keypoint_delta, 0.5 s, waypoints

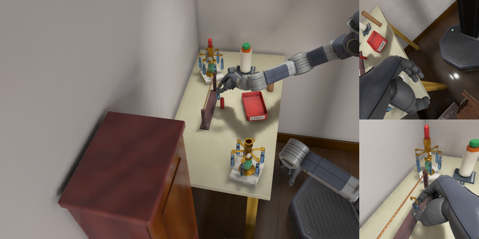R 67 1066 1159, -68 73 5, 7 -1 100, 1, tips 15 35 124, 16 57 126, 6 44 68, -10 41 61, -21 40 55. L 288 1073 676, -7 98 -20, -32 -21 -92, 40, tips 15 -19 124, 23 -74 125, 6 -74 125, -10 -40 66, -21 -39 60. Base. Camera 1215, -8 73 68, 99 11 0

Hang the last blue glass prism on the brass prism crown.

R533494449511500447499500437t502505499i501496499m500500501r500500500l501499500 L500500500498499496501501504t500500500i500499500m500500500r500500500l500500500 B500500500
